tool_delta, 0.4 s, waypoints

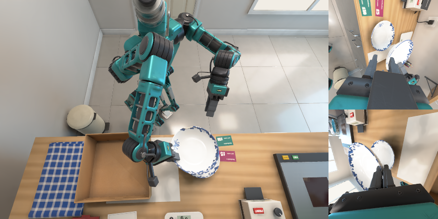R 57 616 71, 63 77 -3, -75 60 -27, 8. L 202 572 251, -11 77 -63, -13 -64 -75, 35. Camera 805, 2 91 41, 100 -2 0

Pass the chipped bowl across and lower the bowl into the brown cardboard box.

R484563433488515524492 L493463452499500500536
